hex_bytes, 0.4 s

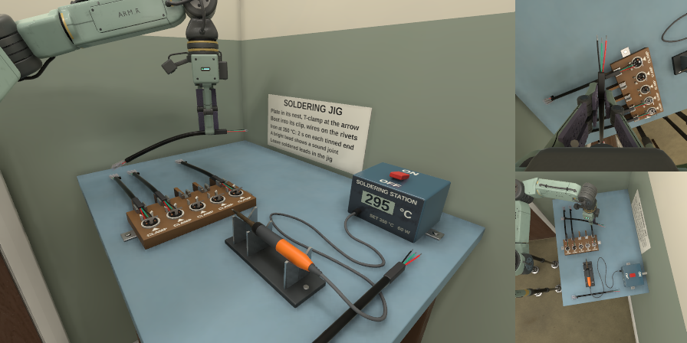R -111 135 598, 1 100 -3, 22 -3 -97, 10. Base. Camera 283, 0 38 92, 100 0 0

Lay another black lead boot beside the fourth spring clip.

7618AD8328097EFBABFFF800800800
